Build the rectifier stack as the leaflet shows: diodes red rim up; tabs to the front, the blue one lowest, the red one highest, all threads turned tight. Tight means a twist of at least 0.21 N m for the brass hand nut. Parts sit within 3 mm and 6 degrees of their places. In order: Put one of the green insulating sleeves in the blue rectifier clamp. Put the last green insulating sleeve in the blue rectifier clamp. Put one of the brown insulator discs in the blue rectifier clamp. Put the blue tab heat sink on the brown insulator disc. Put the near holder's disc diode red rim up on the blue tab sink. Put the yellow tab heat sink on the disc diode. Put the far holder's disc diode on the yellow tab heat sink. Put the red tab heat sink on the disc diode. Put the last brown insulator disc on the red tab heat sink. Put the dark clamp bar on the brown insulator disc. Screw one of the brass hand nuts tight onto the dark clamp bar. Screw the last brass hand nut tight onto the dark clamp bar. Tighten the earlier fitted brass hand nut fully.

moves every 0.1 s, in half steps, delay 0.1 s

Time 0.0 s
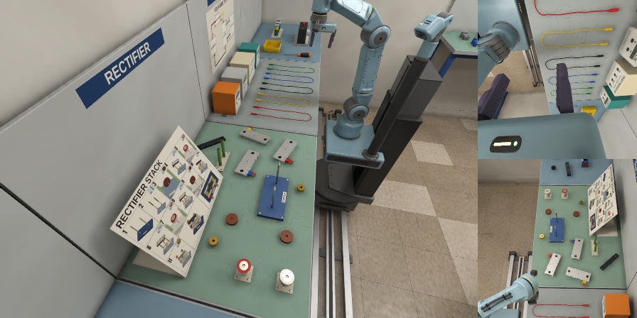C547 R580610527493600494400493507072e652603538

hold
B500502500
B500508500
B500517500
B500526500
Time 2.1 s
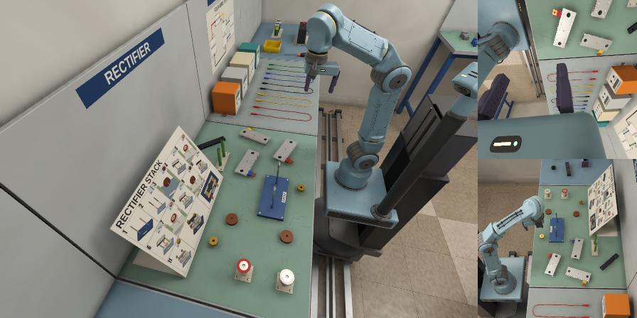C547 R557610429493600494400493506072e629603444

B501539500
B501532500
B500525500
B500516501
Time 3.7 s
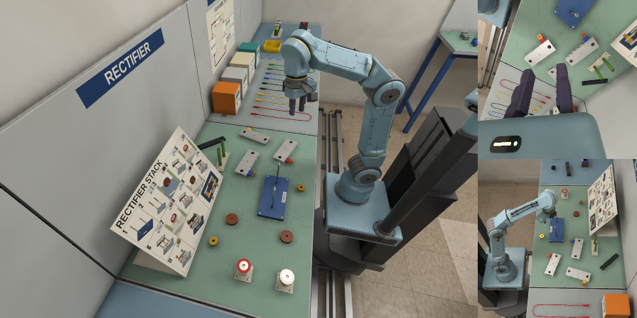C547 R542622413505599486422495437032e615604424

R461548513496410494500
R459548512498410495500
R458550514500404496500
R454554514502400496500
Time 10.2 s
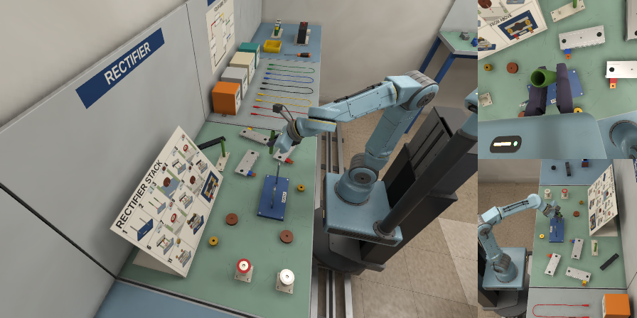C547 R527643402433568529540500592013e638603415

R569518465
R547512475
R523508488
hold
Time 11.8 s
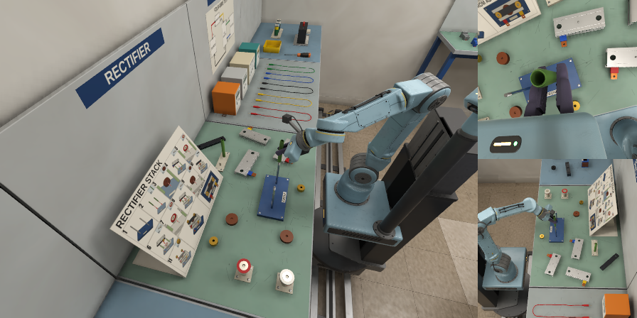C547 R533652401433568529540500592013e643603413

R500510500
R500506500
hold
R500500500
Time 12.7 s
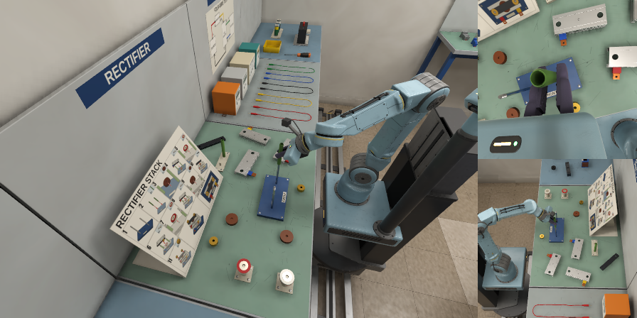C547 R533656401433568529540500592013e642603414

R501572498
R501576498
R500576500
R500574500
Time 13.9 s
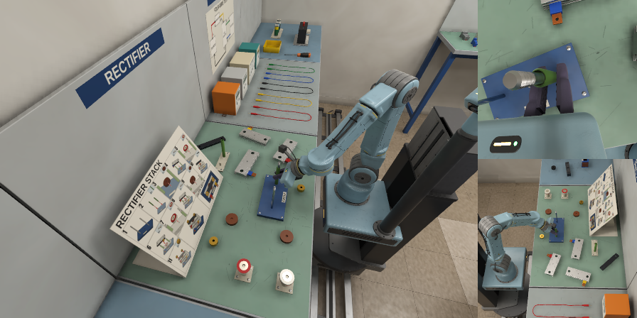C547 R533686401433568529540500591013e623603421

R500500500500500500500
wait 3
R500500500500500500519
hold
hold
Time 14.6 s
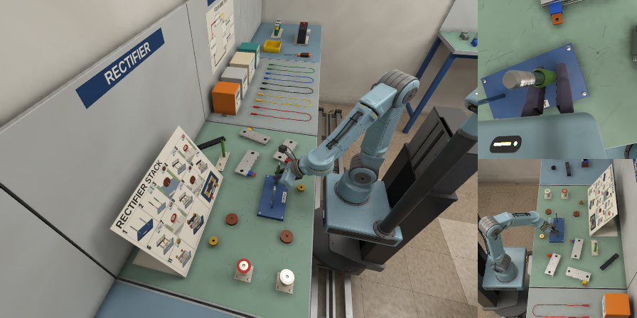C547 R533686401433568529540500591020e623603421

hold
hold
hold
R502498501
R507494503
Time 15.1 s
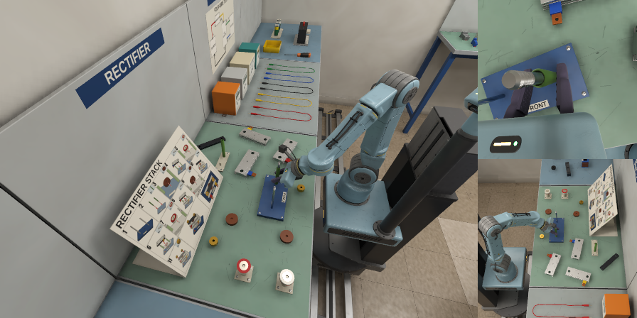C547 R533686401433568529540500591032e624603421

R518478499
R521462497500502500500
R500444509500504500500
R473430525500506500500
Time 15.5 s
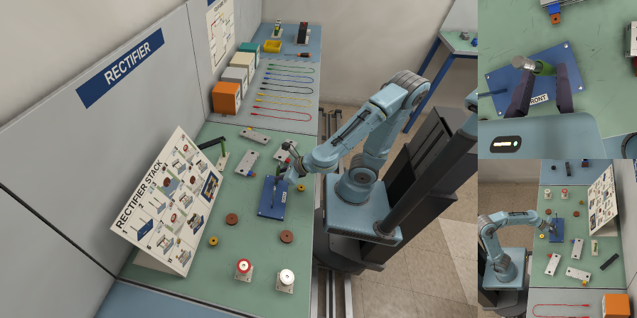C547 R536681401433568530541500591032e632603417

R452424538500506500500
R441424543500506500500
R434436549500506500500
R433450551500506500500
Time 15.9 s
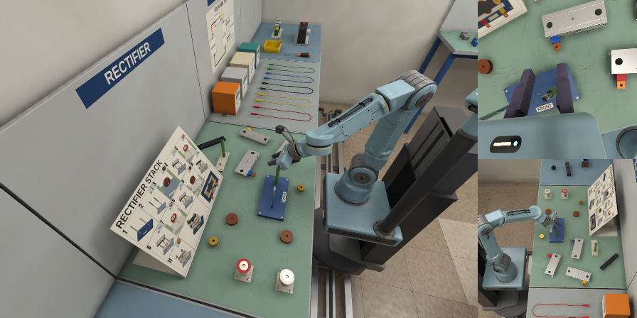C547 R527665409434568532545500589032e633602417

R430466552500506500500
R430484552500506500500
R430504552502506501500
R431520550502506501500
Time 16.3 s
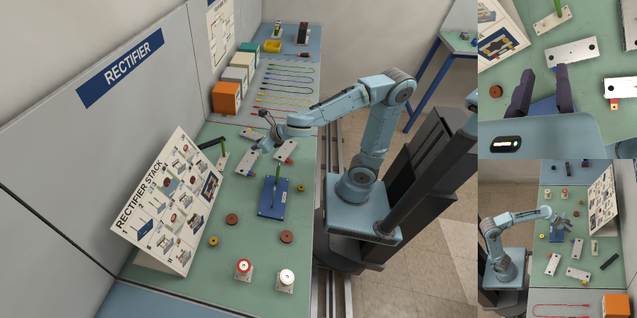C547 R512657420436569535549500587032e621603424

R431540550500506500500
R431556550500506500500
R435566545501506503500
R442568542501504503500
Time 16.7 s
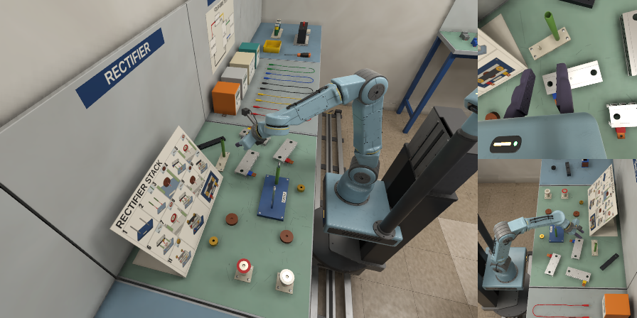C547 R497665431438569539553500585032e604608433

R455556532500504500500
R470540524
R486520511e481512513
Re494504508
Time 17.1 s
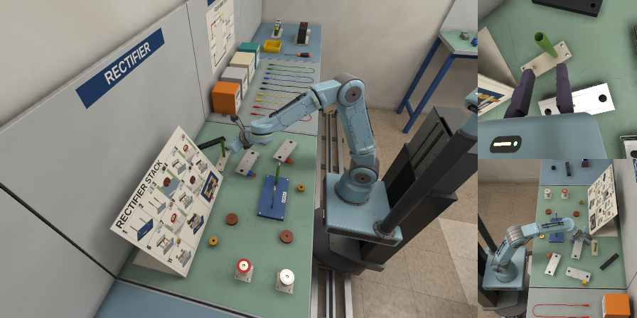C547 R487678438440569541556500583032e591613437

hold
hold
R489514506
R476530513
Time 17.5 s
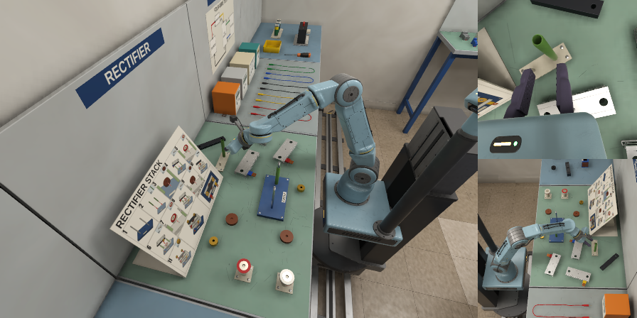C547 R486678439439568541556500583032e591614438

R468536516
R468532516
R471524515
R475516511
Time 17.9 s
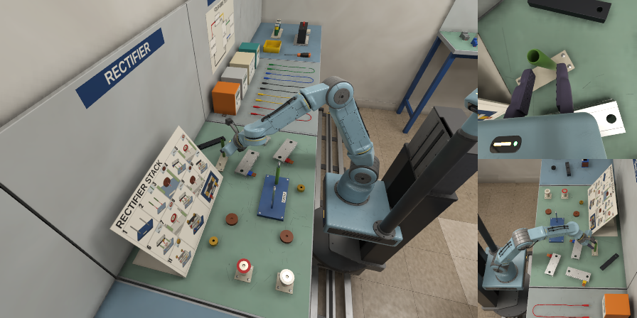C547 R480685442440569541556500583032e584618441

R486506502
R494502499
hold
R500500500500500500468
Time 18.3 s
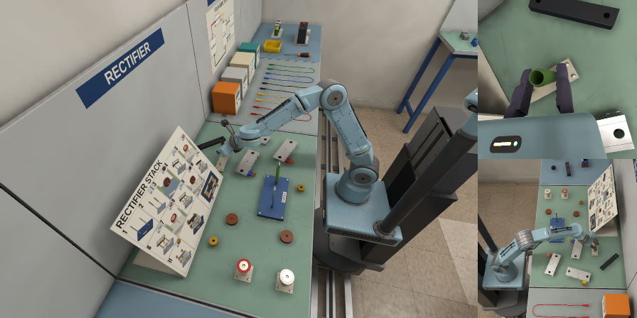C547 R477687443439568541556500583032e580620442

hold
hold
hold
hold
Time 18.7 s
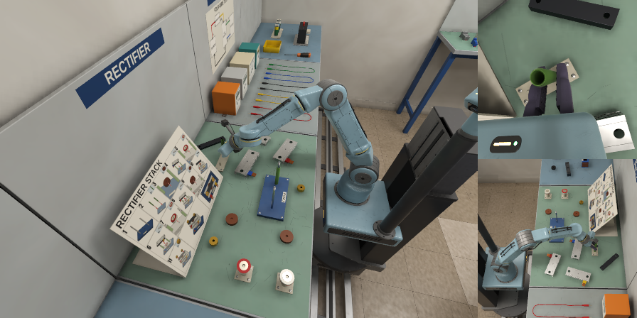C547 R477687443439568541556500583013e580620442

hold
hold
hold
R500484500
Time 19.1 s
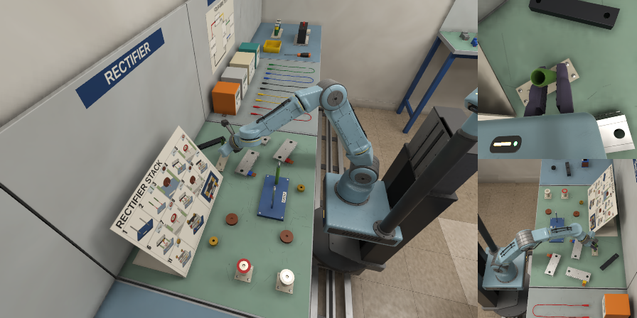C547 R477687443439568541556500583013e580620442

R500464500
R503440499
R506426492
R522434471500496500500
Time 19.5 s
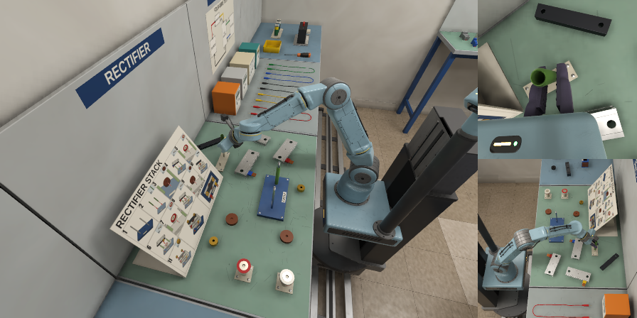C547 R477678443439568541556500583013e583618441

R541452448500492500500
R556464431500488500500
R562472423500486500500e557470475
R562476421500486500500e557474475
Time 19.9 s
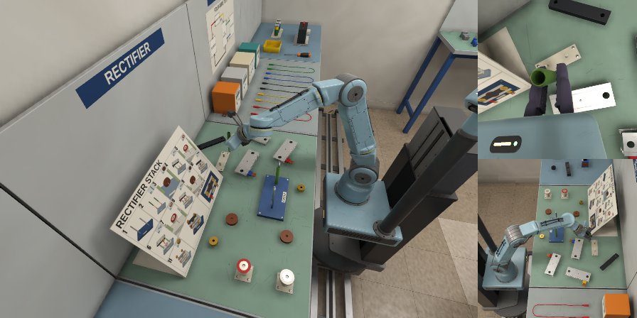C547 R486667431436568536550500587013e593612436

R562474421500486500500
R563474419500486500500
R565474420500488500500
R565474420500486500500
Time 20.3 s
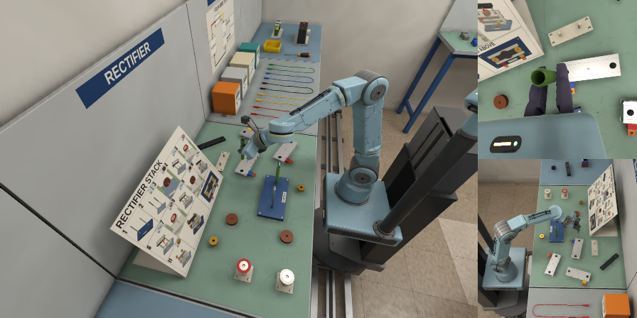C547 R500662413433568529540500592013e606607430

R563474419498486499500
R563474419498486499500
R563474419501486498500
R564474422501488498500
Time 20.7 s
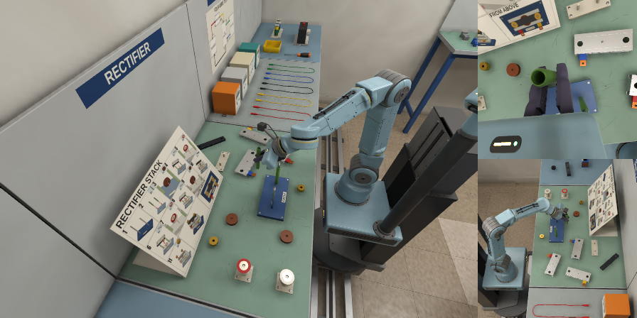C547 R514656396430568522530500595013e619604423

R562474421500486500500
R562474421500486500500
R562474423500488500500
R550480439500490500500
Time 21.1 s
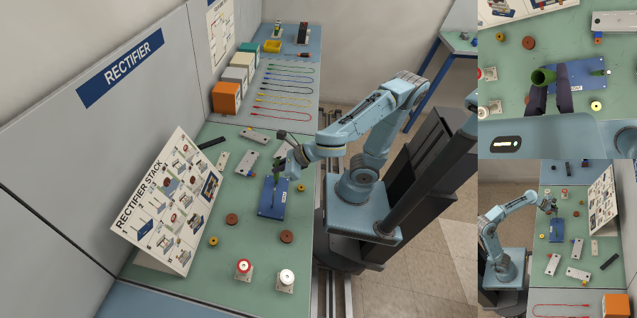C547 R528650378428568515520500598013e630603418

R534486458498492499500
R517494477
hold
hold
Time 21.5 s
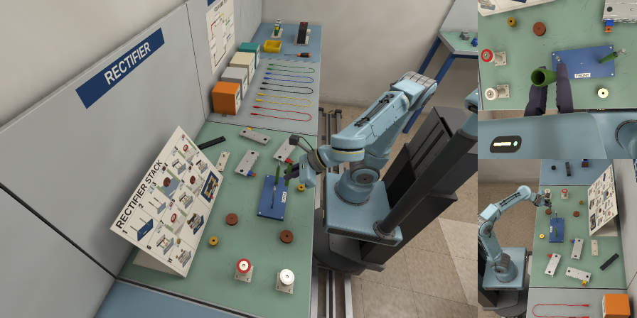C547 R535648370428568511516500599013e634603416

hold
R486504502
R470508504
R457512507
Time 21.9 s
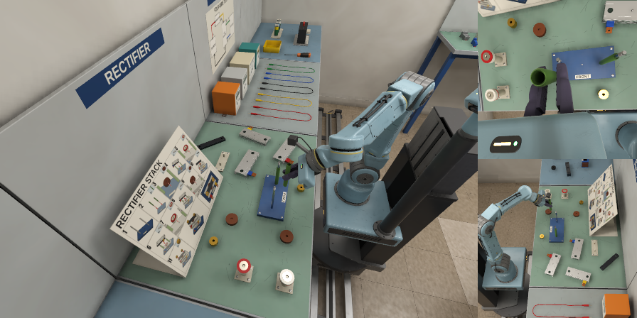C547 R533648371428568511516500599013e633603416

R457514507
R472514505
R488514501
R498512499
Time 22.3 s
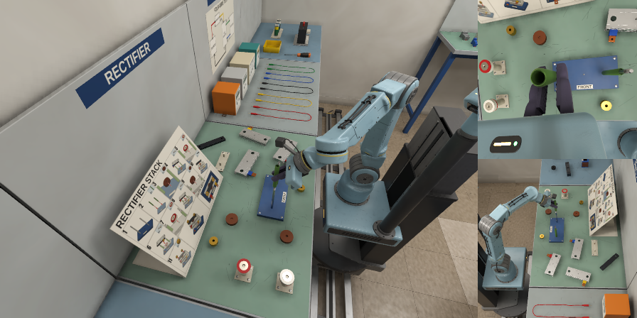C547 R525651372428568511516500599013e623603419

R497512501
hold
hold
hold
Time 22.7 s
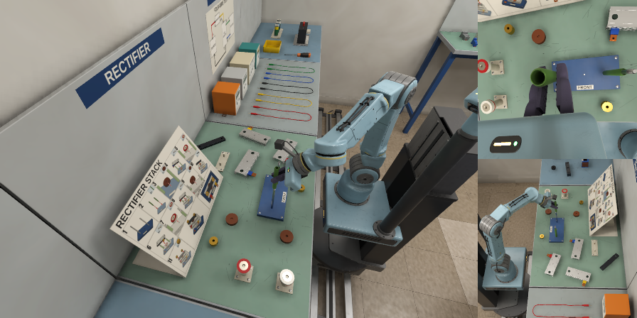C547 R525653372428569511516500599013e622603419

hold
R500520500
R500542500
R500562500
R500572500
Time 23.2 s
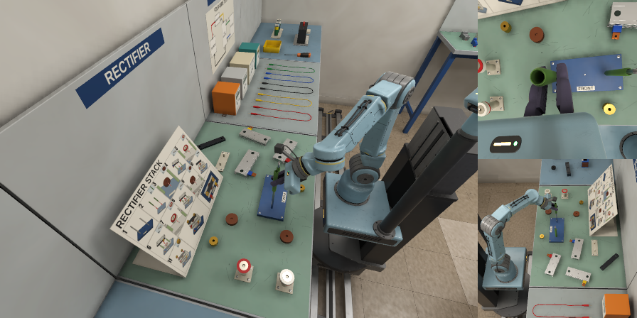C547 R525659372428568511516500599013e621603419

R500576500e455508508
R500576500
R500576500
R501568498
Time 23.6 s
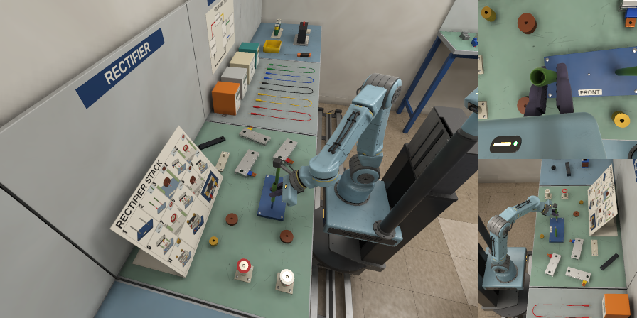C547 R525676372428568511516500599013e612605421

R500552500
R500532500
R501514498
hold
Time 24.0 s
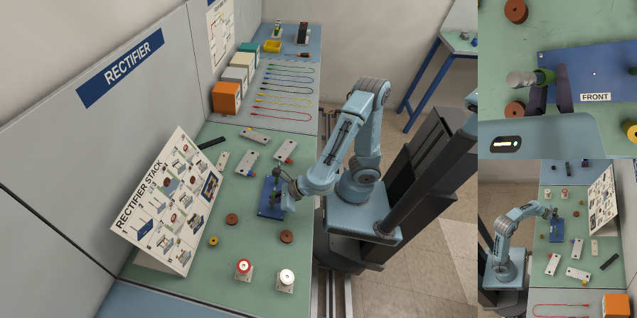C547 R525685372428568511516500599013e605607421

R500502500
hold
R500500500
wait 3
R500500500500500500519
hold
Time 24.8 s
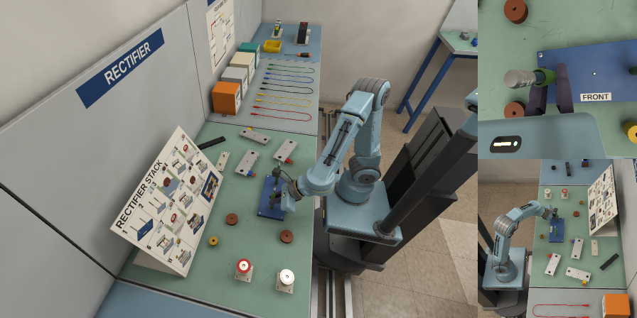C547 R525685372428568511516500599013e604607421

hold
hold
hold
hold
R503496503
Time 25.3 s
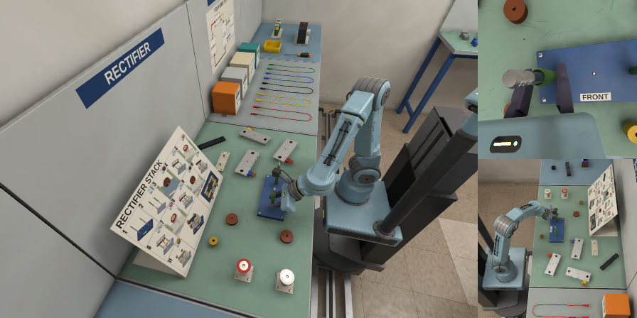C547 R525686372428568511516500599032e604607421

R509490504
R530478501
R552468493
R560474490
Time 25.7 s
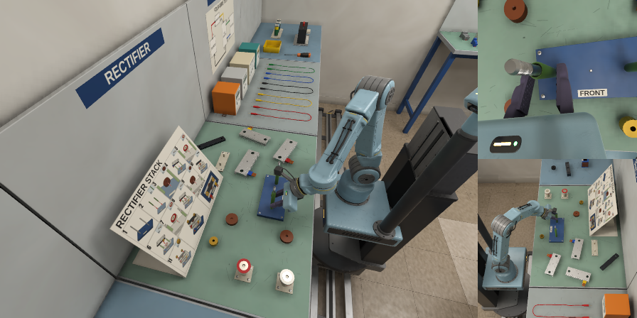C547 R528683372428568511516501599032e609606420

R551490490
R529500494
hold
hold
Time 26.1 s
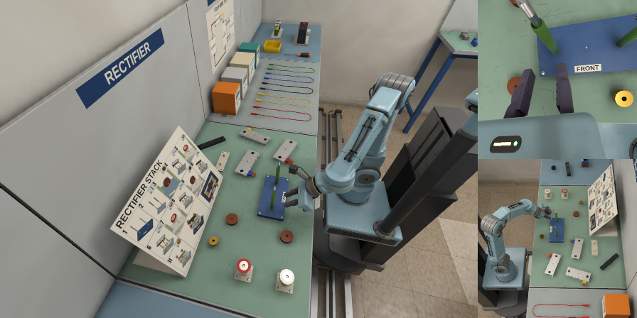C547 R539680370428568511516500599032e621603418

hold
B500501500
B500509500
B500523500
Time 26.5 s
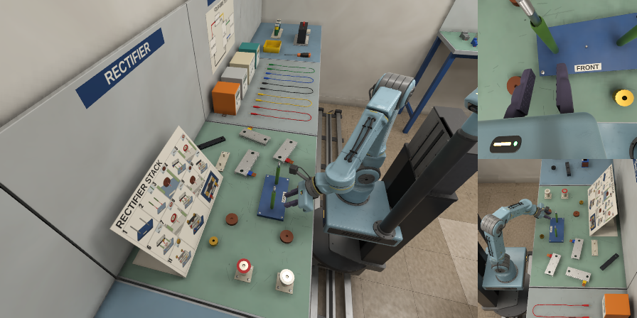C547 R539680370428568511516501599032e621603418

B501535500
B501535500
B500524500
hold
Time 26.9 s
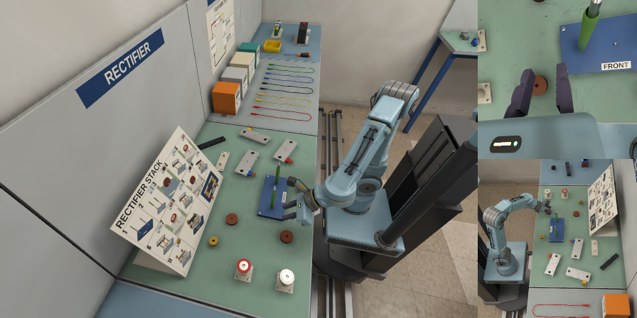C547 R535680356428568511516500599032e617603406

hold
hold
hold
hold
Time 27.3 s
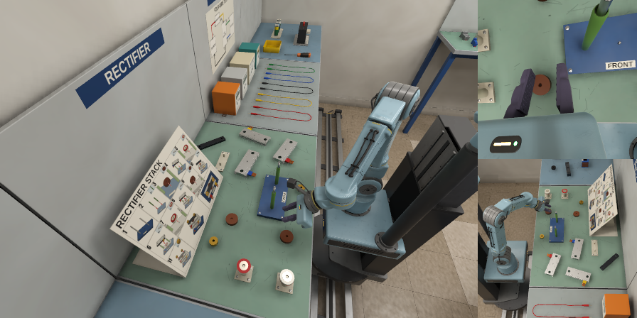C547 R535680356428568511516500599032e617603404

hold
hold
R484502501499506502530
R465506504501512503500
R441512508502520505500
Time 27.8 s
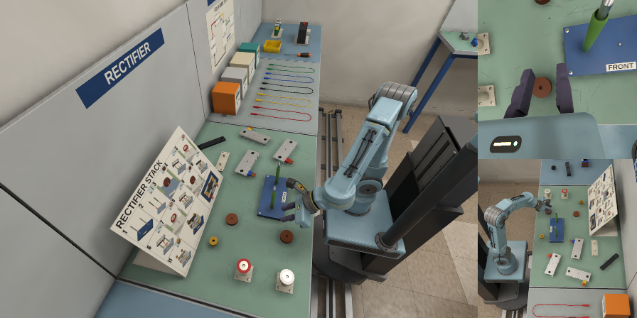C547 R533680356428568513519501598034e615604404

R423514511503526508500
R414516511503528508500
R411516512503528508500
R414514511505530509500
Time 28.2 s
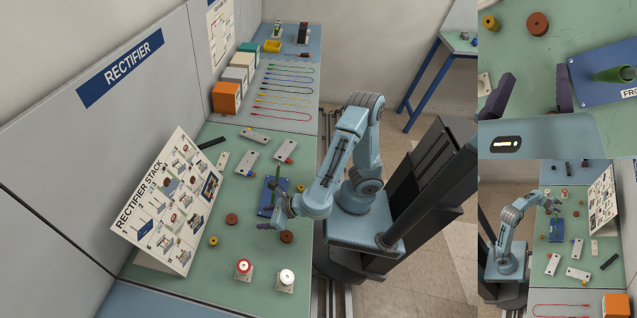C547 R516683359429564529537500593062e595609404

R416516510505528509500
R438512507504522506500
R457506507503514503500
R480502504501506503500
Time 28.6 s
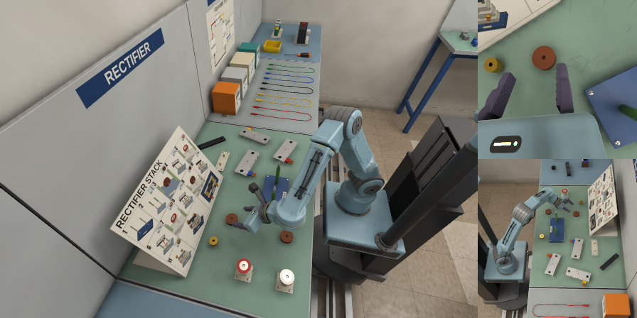C547 R500686361433560544554500584062e579618398

hold
hold
hold
R497512503
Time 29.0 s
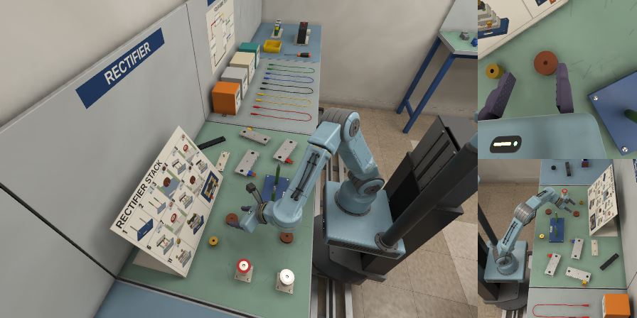C547 R499686361433559545556500583062e577619397

R493526506
R488538508e474518504
R485542509
R482538510
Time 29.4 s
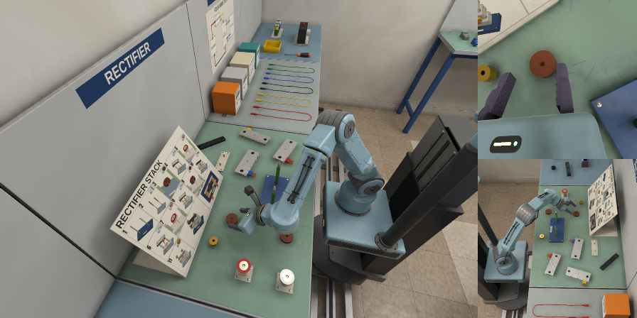C547 R497692362433559545556500583062e574621397

R481526509
R482518510
R484514506
R491506500
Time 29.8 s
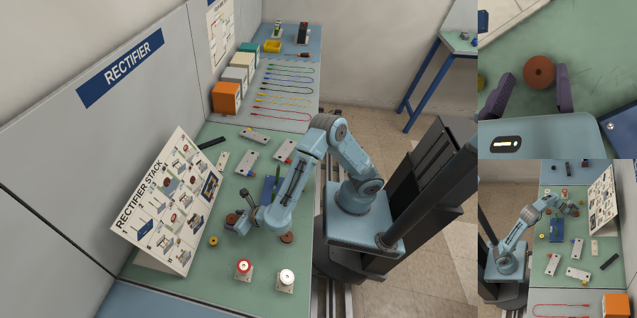C547 R493698365433559545556500583062e569625397

R495502498
hold
hold
R501500498500500500460
R501500498500500500460
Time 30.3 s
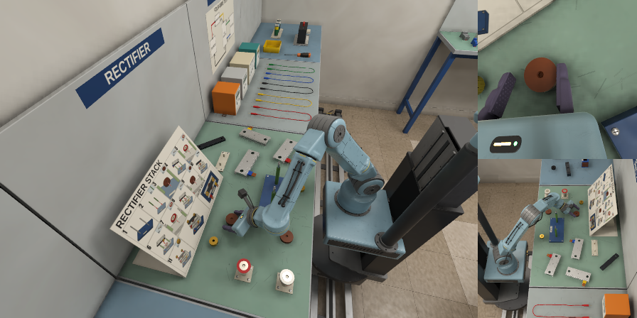C547 R492699364433559545556500583062e568626397

R500500500500500500460
R499500502500500500460
R500500500500500500460
R500500500500500500490
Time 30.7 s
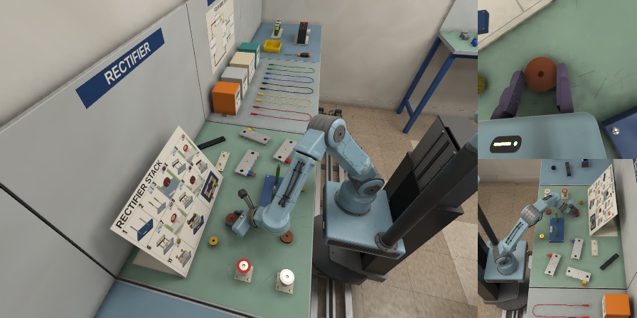C547 R492699364433559545556500583045e568626397

R500500500500500500490
R500500500500500500490
hold
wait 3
R500488500
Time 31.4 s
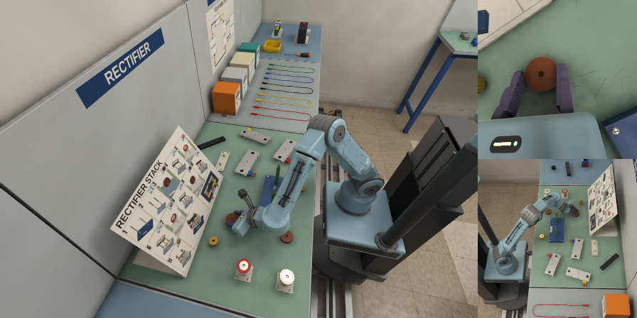C547 R492699364433559545556500583044e568626397

R502472501
R507448503
R515428505
R526410510e553460520
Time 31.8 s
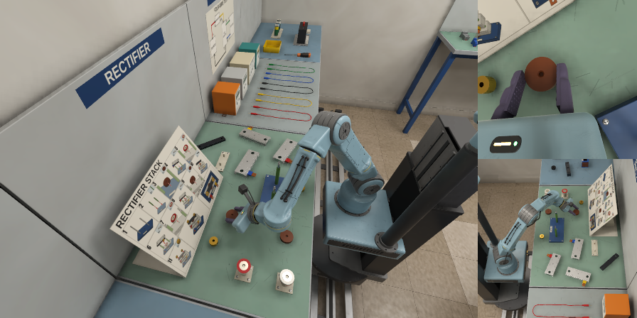C547 R493691365433559545556500583044e571623398

R534402513e563458522
R536398517e567460517
R537398515
R537404515
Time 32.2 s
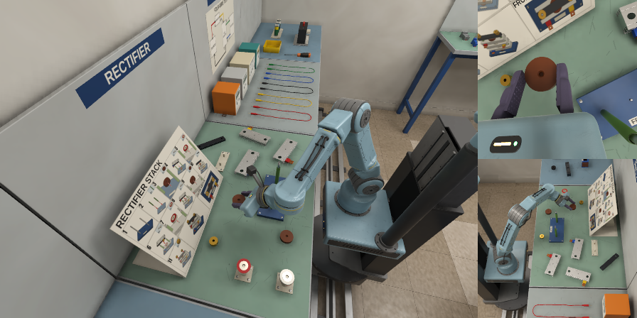C547 R500669367433559545555500583044e585614402

R541410516
R551422519
R562438524
R573456529
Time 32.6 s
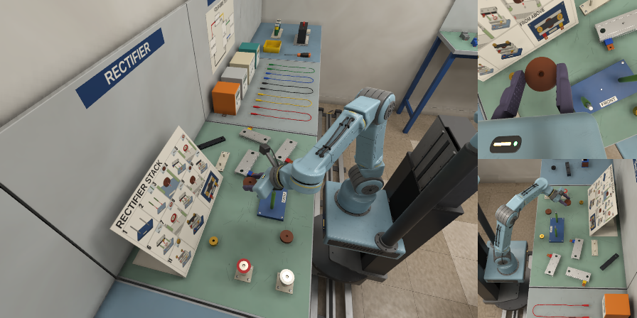C547 R511651371433559545555500583044e601607404

R580470532
R588488533
R588504533
R576522530
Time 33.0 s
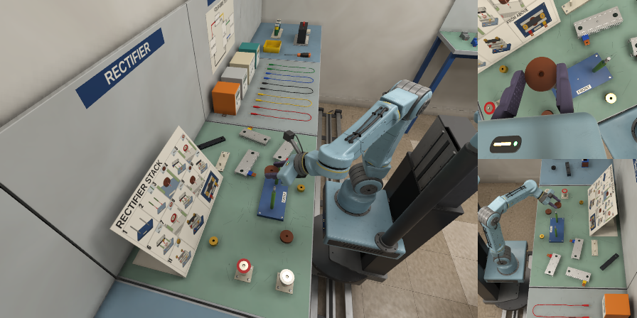C547 R529646378432559545555500583044e624603404

R564540524
R545560518
R530574511
R516590507
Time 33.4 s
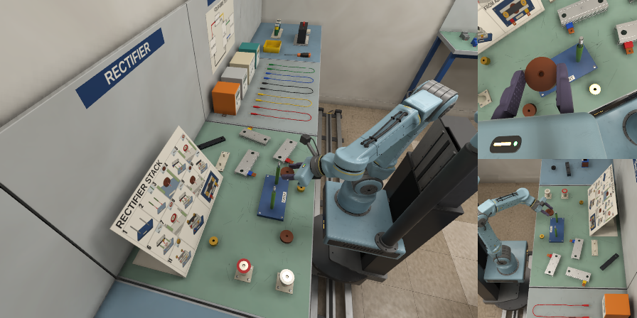C547 R541656383432558545555500583044e641603402

R508600501
R501606498
R501604498
R500584500
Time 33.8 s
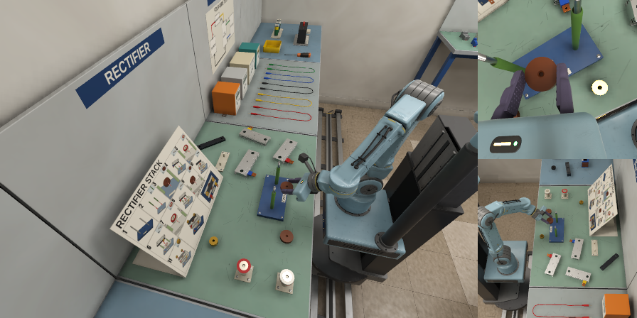C547 R543678383433559545556500583044e632603403

R500560500
R500530500
hold
hold
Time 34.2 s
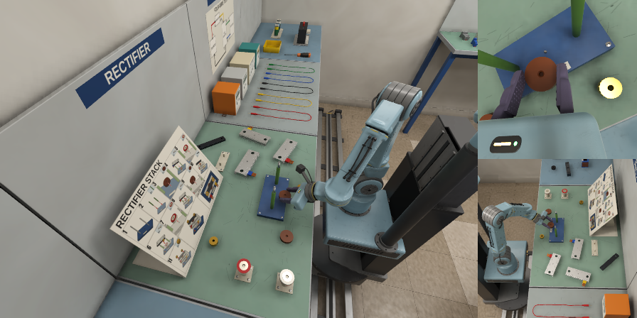C547 R542689383433559545555500583044e618603404

hold
hold
R490504508
R477508516
R465512524
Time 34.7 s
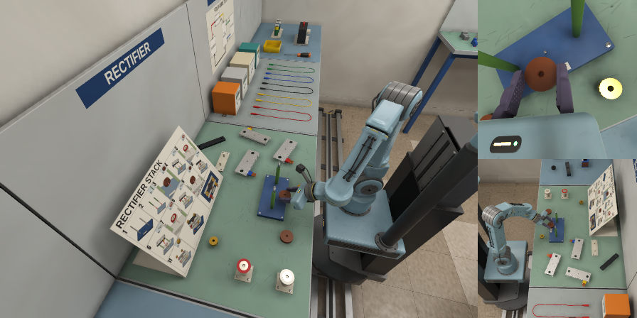C547 R542689384433559545556500583044e617603404

R460514526
R469518521
R482518511
R493516506
